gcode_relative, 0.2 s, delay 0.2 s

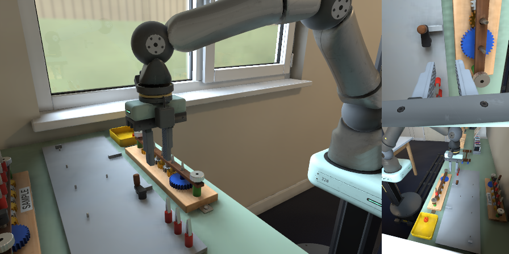R 648 -114 906, -1 0 -100, -100 -1 1, 28. Camera 863 333 1143, -52 -79 -33, -84 55 0

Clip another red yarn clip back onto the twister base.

G91 G1 X8.4 Y26.9 Z-10.1
